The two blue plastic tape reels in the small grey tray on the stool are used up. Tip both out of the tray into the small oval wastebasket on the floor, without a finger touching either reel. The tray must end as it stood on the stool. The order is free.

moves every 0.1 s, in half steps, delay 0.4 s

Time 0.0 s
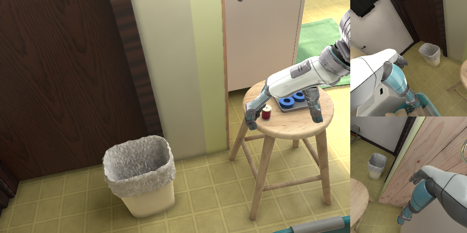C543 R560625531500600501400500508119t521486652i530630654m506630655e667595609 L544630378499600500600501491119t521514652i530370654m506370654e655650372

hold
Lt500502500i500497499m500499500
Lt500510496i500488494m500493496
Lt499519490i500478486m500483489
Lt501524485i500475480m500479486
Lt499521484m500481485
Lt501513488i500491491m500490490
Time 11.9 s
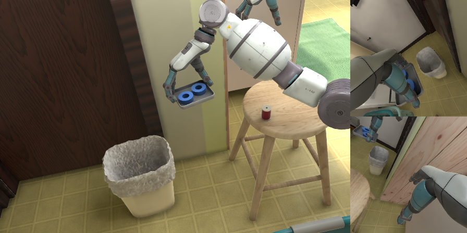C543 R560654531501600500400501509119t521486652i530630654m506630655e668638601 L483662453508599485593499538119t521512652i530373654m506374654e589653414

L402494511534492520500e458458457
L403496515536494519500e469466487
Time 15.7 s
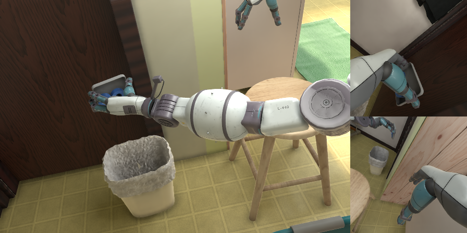C543 R560654531501600500400501509119t521486652i530630654m506630655e668638601 L421658458452503587587500548119t520512652i530373654m506373655e569628381

L503502497508500503500
hold
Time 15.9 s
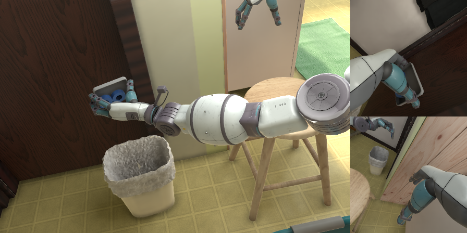C543 R560654531501600500400501509119t521486652i530630654m506630655e668638601 L422659456453490587588500548119t520512652i530373654m506373655e568627385

hold
hold
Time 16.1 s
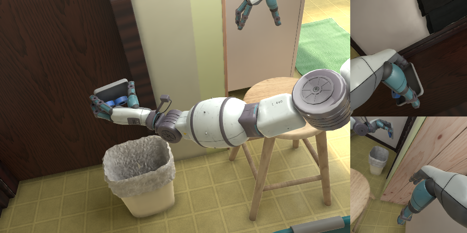C543 R560654531501600500400501509119t521486652i530630654m506630655e668638600 L423659455454481586588500547119t521512652i530373654m506373655e568627389

hold
hold
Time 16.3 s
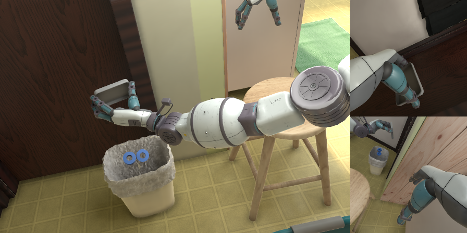C543 R560654531501600500400501509119t521486652i530630654m506630655e668638601 L423659454454479586588500547119t520512652i530373654m506373655e568628389

hold
Le505510506
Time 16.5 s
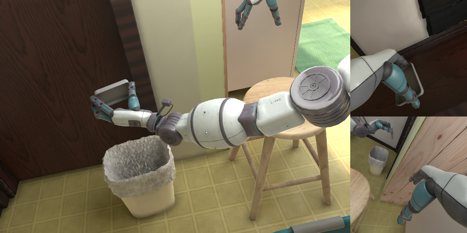C543 R560654531501600500400501509119t521486652i530630654m506630655e668638601 L423659454454479586588500547119t520512652i530373654m506373655e568628389

hold
L503500500e510514499
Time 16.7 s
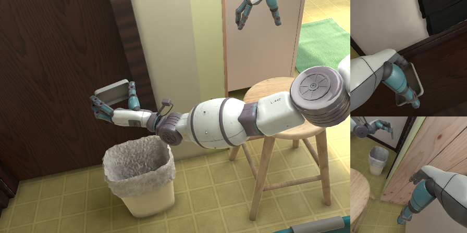C543 R560654531501600500400501509119t521486652i530630654m506630655e668638601 L423659455454479586588500547119t520512652i530373654m506373655e568628389

L507498496497500500500e514516474
L522500491492500497500e523522442
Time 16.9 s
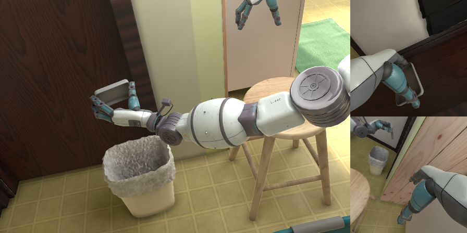C543 R560654531501600500400501509119t521486652i530630654m506630655e668638601 L423659455454479586588500547119t520512652i530373654m506373655e568628390

L539498483485502492500e540528404
L552494480479504489500e554536396
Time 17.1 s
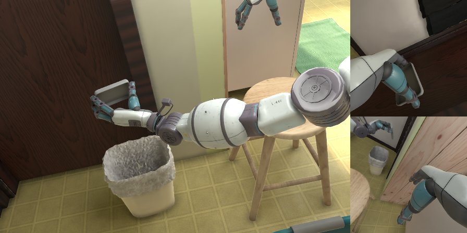C543 R560654531501600500400501509119t521486652i530630654m506630655e668638600 L423659455454479586588500547119t521512652i530373654m506373655e569629390

L555494480479506489500
L550494484481506491500t502475505m500510501
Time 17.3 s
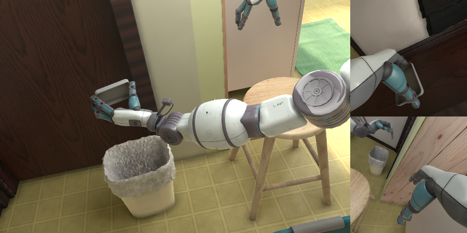C543 R560654531501600500400501508119t521486652i530630654m506630655e668638601 L424659454453481586588500547119t520512652i530373654m506373655e571632384

L549496488482504492500
R500500500 L547494492483504494500
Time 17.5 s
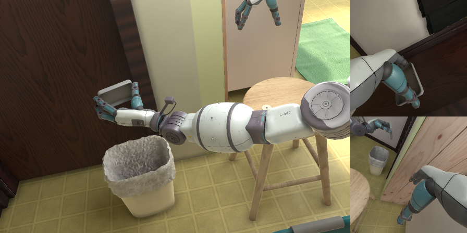C543 R560654531501600500400501509119t521486652i530630654m506630655e668638601 L430659452454491588588500547119t520512652i530373654m506373655e577636374

L546494491486504494500e578582538
L542494486487504495500e569568543
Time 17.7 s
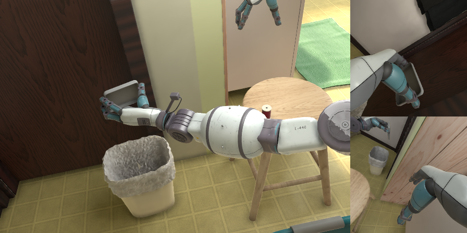C543 R560653531501600500400501509119t521486652i530630654m506630655e668638601 L434659451455497589589500545118t521512652i530373654m506373655e583641367

L542498486487502495500e555552531
L540498488486502494500e545536513
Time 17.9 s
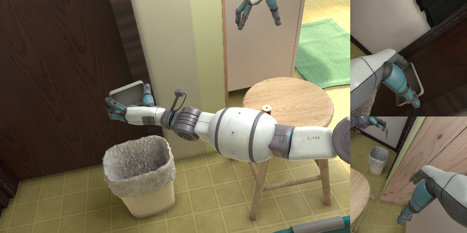C543 R560654531501600500400501509119t521486652i530630654m506630655e668638601 L439659450456505590590500544118t522511653i529372654m506373655e592650368

L553498490482502492500
L576498485474504489500t499476505m500511501
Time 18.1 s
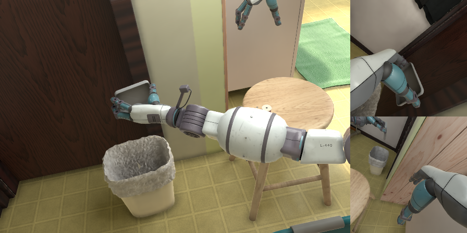C543 R560653531501600500400501508119t521486652i530630654m506630655e668638601 L444659448458511590590500543118t522511653i529372654m506373655e599657373

L596500486468506486500
L600498488465508486500
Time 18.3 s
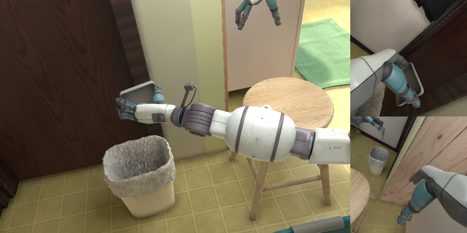C543 R560654531501600500400501508119t521486652i530630654m506630655e668638601 L448659447458516589591500542118t522511653i529372654m506373655e604662375

L601500495465508486500
L602502502464508487500
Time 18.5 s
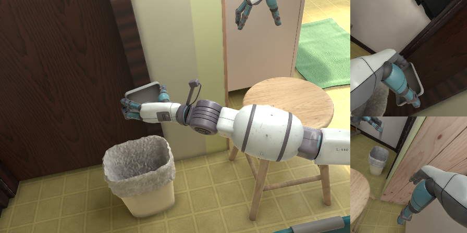C543 R560654531501600500400501509119t521486652i530630654m506630655e668638601 L454660446460525588591500541118t522511653i529372654m506373655e611666375

L603504509464510487500e533500456
L601506513464510487500e525496456
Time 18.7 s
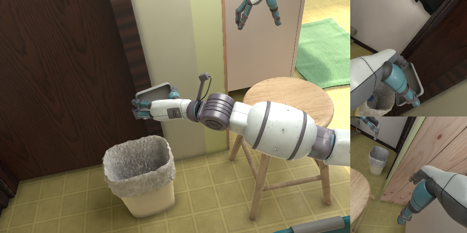C543 R560654531501600500400501509119t521486652i530630654m506630655e668638601 L465660444463537585592500540118t521512652i529373654m505374655e617668373

L600508515465510486500
R500500500 L601508522464510484500
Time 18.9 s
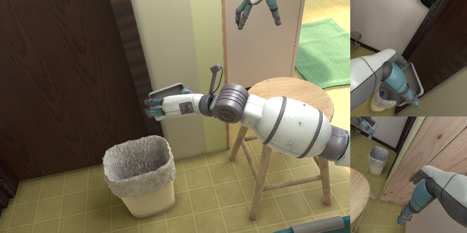C543 R560654531501600500400501509119t521486652i530630654m506630655e668638601 L476661443467550580593500538118t521512652i529373654m505374655e623670369

L601508525462510485500
L601510530462508488500
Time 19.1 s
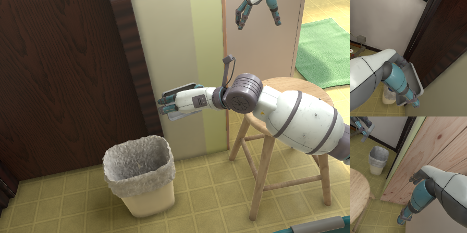C543 R560654531501600500400501509119t521486652i530630654m506630655e668638601 L486662443471561574594501535118t521512652i529373654m505374655e626670365

L600512533462510488500e495496494
L599510537464510487500e486494499
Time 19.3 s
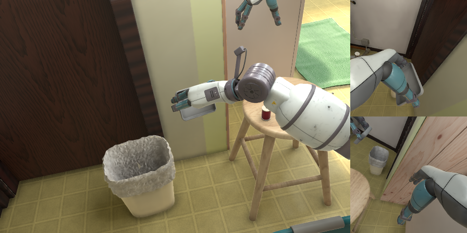C543 R560654531501600500400501509119t521486652i530630654m506630655e668638601 L497663445476571566594501533118t521512652i529373654m505374655e628670363

L597510539462510488500e481496509
L599512540462510488500e479500522
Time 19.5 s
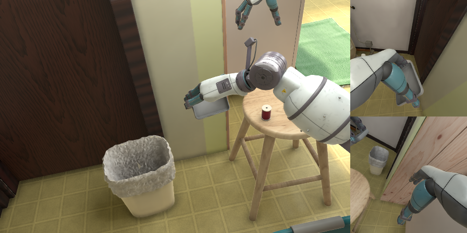C543 R560654531501600500400501509119t521486652i530630654m506630655e668638601 L511665447482583553595501530118t521512652i529373654m505374655e629670362

L600514542461508487500e476500530
L600512542462508488500
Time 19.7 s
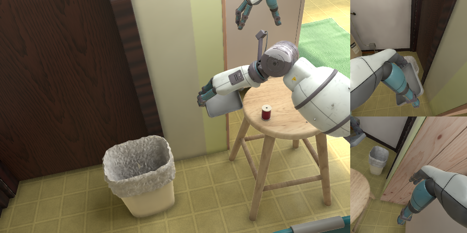C543 R560654531501600500400501509119t521486652i530630654m506630655e668638601 L519666449485588545596501528118t521512652i529373654m505374655e629670362

L601512543461510490500
L606514542462510491500
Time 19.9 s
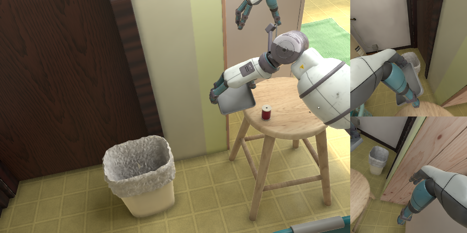C543 R560654531501600500400501509119t521486652i530630654m506630655e668638601 L529667453490594533597502526118t521512652i529373654m505374655e628670363

R500500500 L597514539466508493500
L585516534473506494500e528528564
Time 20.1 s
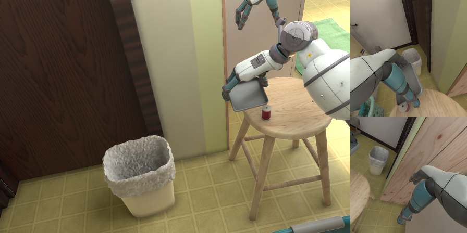C543 R560653531501600500400501509119t521486652i530630654m506630655e668638601 L539669456494598521597501524118t521512652i529373654m505374655e626670367

L575518529479506495500e592550595
L574532528483504496500e627554595
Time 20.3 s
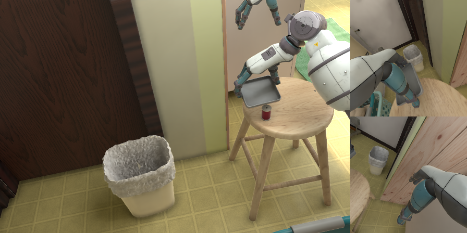C543 R560654531501600500400501509119t521486652i530630654m506630655e668638601 L550670459497600507598502521118t521512652i529373654m505374655e625671371

L573554523485502498500e609534552
L557572518489502499500e569514505
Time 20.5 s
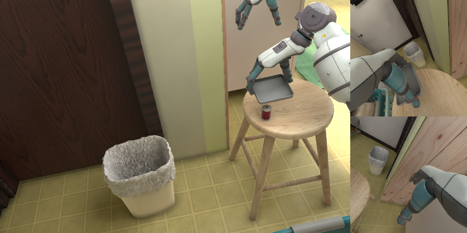C543 R560654531501600500400501509119t521486652i530630654m506630655e668638601 L560672462498600496598503519118t521512652i529373654m505374655e627673377

L534574510492502500500
L513562505t499475505i501513504m501511501
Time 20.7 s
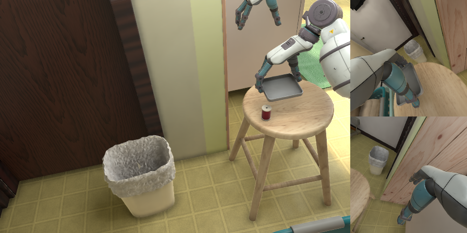C543 R560654531501600500400501509119t521486652i530630654m506630655e668638601 L568674465500600490598502517118t521512652i529373654m505374655e640679387

L506542503
L501526501
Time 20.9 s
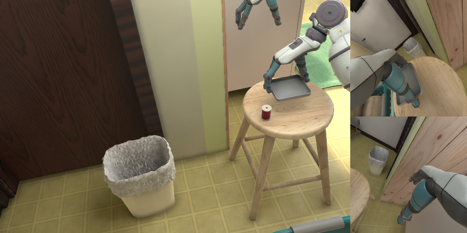C543 R560653531501600500400501509119t521486652i530630654m506630655e668638601 L575680467500599485599503517118t521512652i529373654m505374655e648681388

L500516500500502500500
L500510500
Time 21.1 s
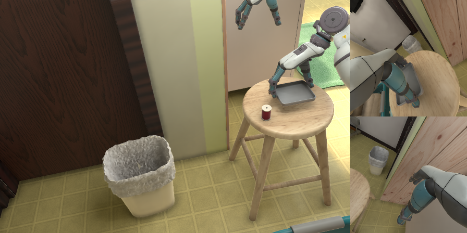C543 R560653531501600500400501509119t521486652i530630654m506630655e668638601 L578688467500598482599503516118t521512652i529373654m505374655e651682387

hold
hold
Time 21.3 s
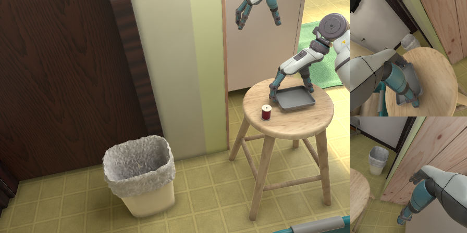C543 R560654531501600500400501509119t521486652i530630654m506630655e668638601 L578692467500598482599503516119t520512652i530372654m506373655e653682386

Lt501482504i499511503m500509501
L501502499t500494502i500504501m500503500
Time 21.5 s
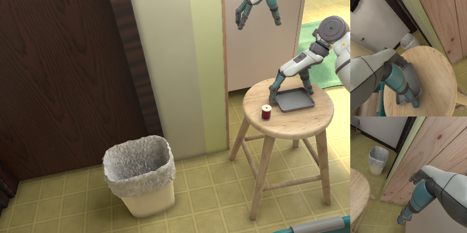C543 R560653531501600500400501509119t521486652i530630654m506630655e668638601 L578693467500598482599503516119t520512652i530372654m506373655e653682386

Lt500501500i500499500m500499500
L500500500
L500496500i500499500m500499500
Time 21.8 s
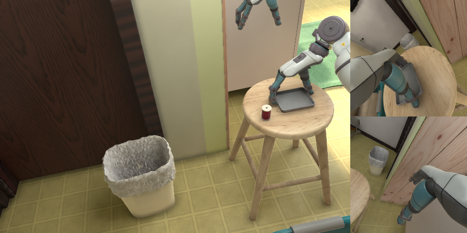C543 R560653531501600500400501509119t521486652i530630654m506630655e668638600 L578693468500598482599502516119t520512652i530372654m506373655e653682386

L500490500t500500499i500499500m500499500
L500478500t500502499i500498499m500497499
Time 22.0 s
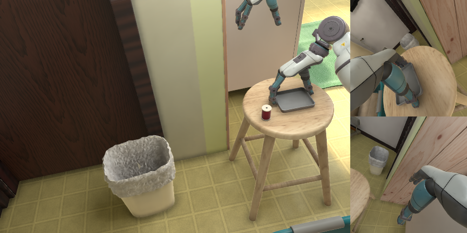C543 R560654531501600500400501509119t521486652i530630654m506630655e668638600 L578693467500598482599503516119t520513652i530372654m506373655e653682386

L500464500t500509496i500491495m500493496e481498509
L500448500t501510495i500488493m500490494e474498516
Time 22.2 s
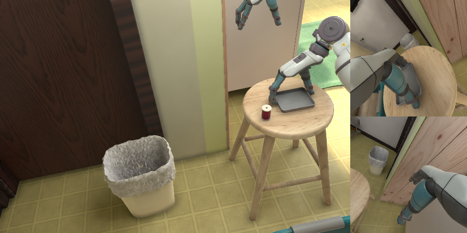C543 R560654531501600500400501509119t521486652i530630654m506630655e668638601 L578693467500598482599503516119t520514652i530370653m506372655e653682386

L500436500t501509495i500489493m500489493e475500526
L500436503t501506496i500496497m500493496e502504547
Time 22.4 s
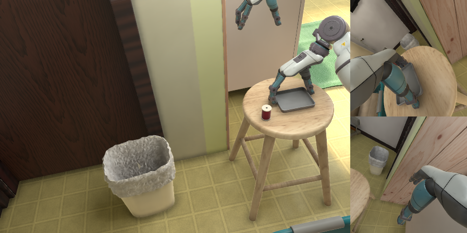C543 R560654531501600500400501509119t521486652i530630654m506630655e668638601 L578691467500598482599503516119t520514651i530370653m506370655e653682386

L500444503t506504498e528508564
L500460500t506503499e534508555
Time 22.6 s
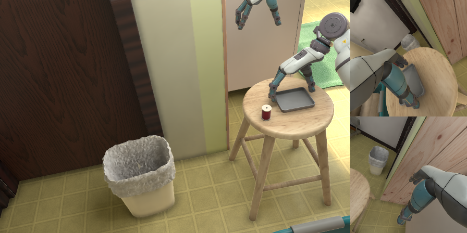C543 R560653531501600500400501509119t521486652i530630654m506630655e668638601 L578687467500598482599503516119t520519649i530365651m506366652e650681388

L500476497t502501499e522506536
L499488499t495499499e509502516
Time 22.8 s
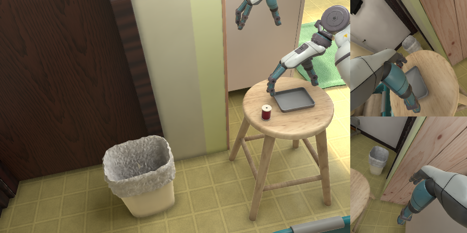C543 R560654531501600500400501509119t521486652i530630654m506630655e668638601 L578680467500598483599503515119t521524646i530358646m506359648e649682392

Lt495499500
hold
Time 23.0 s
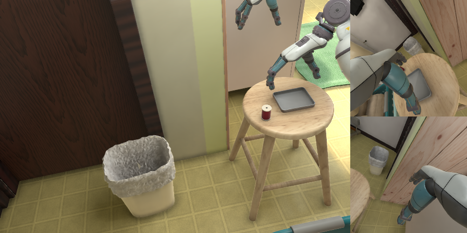C543 R560654531501600500400501509119t521486652i530630654m506630655e668638600 L578674468500598483599503515119t526527645i530358646m506358647e653683398

hold
hold
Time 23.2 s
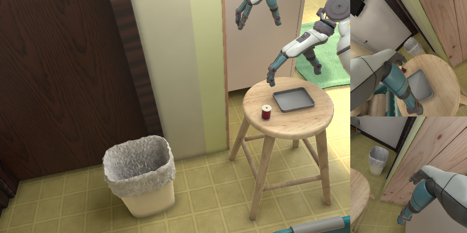C543 R560654531501600500400501509119t521486652i530630654m506630655e668638601 L578673467500598483599503515119t525527645i530358646m506358647e655683400

hold
hold
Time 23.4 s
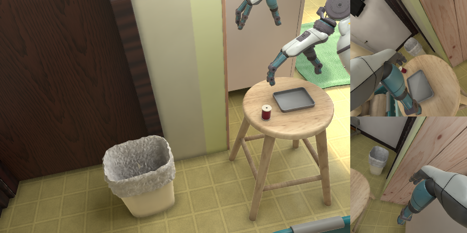C543 R560653531501600500400501509119t521486652i530630654m506630655e668638601 L578672467500598482599503515119t521526645i530358646m506358647e654683400

hold
hold
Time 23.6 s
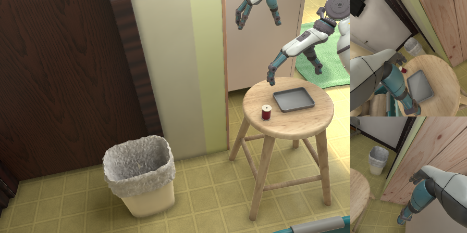C543 R560654531501600500400501509119t521486652i530630654m506630655e668638601 L578672467500598482599503515119t521526645i530358646m506358647e654683400

hold
hold
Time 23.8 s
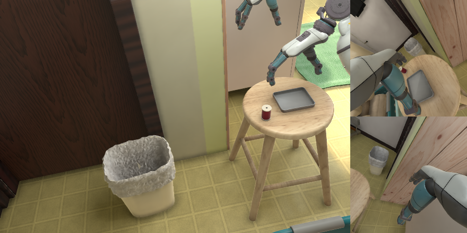C543 R560653531501600500400501509119t521486652i530630654m506630655e668638601 L578672467500598482599503515119t521526645i530358646m506358647e654683400

hold
hold
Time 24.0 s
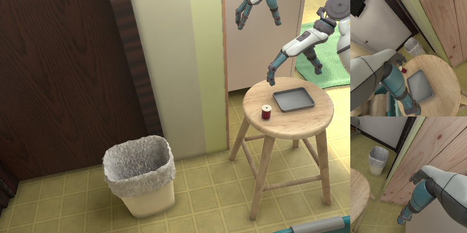C543 R560654531501600500400501509119t521486652i530630654m506630655e668638601 L578672467500598482599503515119t521526645i530358646m506358647e654683400

hold
hold
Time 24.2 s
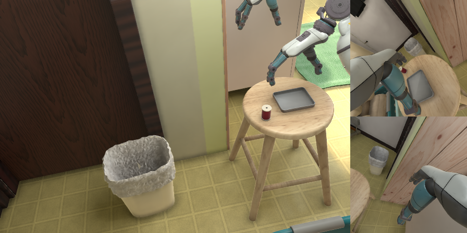C543 R560654531501600500400501509119t521486652i530630654m506630655e668638601 L578672467500598482599503515119t521526645i530358646m506358647e654683400

done
